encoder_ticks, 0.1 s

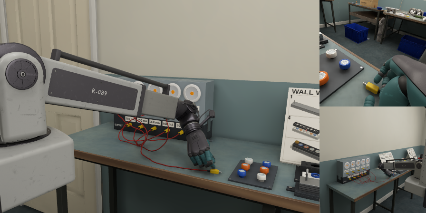R joints 7 75 154 -41 -96 161, 605 -219 837, 21 -44 -87, -90 -43 0, 12, tips 18 26 104, 17 69 105, 6 36 86, -8 32 78, -18 32 70. Torso joints 672. Base. Camera -220 -567 1205, 81 56 -18, 57 -82 1
2124,2898,154,1583,955,3883,12,18,26,104,17,69,105,6,36,86,-8,32,78,-18,32,70,672,0,0,2048

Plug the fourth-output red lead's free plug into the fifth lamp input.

2127,2895,153,1582,960,3882,9,18,28,104,18,67,105,6,36,86,-8,31,78,-17,33,70,672,0,0,2048
